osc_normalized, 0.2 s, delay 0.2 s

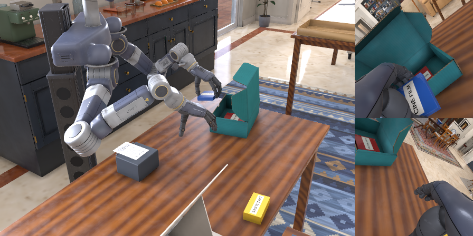R 417 -379 922, 10 3 -99, 96 26 10, 96, tips 15 -12 123, 21 106 124, 4 106 125, -12 107 122, -28 104 102. L 499 2 880, 18 -11 -98, -84 51 -21, 75, tips 15 -4 125, 21 -93 126, 4 -93 125, -12 -93 121, -27 -89 109. Base. Camera 319 -1532 1596, 2 88 -48, 100 -4 -3

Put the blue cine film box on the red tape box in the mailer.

[0.000, 0.000, 0.000, 0.000, 0.000, 0.000, -1.00, 0.000, 0.000, 0.000, 0.000, 0.000, 0.000, 0.000, 0.000, 0.000, 0.000, 0.000, 0.000, 0.000, 0.000, 0.000, 0.177, -0.083, -0.017, 0.007, 0.011, 0.001, -0.25, 0.000, 0.000, 0.000, 0.000, 0.000, 0.000, 0.000, 0.000, 0.000, 0.000, 0.000, 0.000, 0.000, 0.000, 0.000, 0.000, 0.000, 0.000]
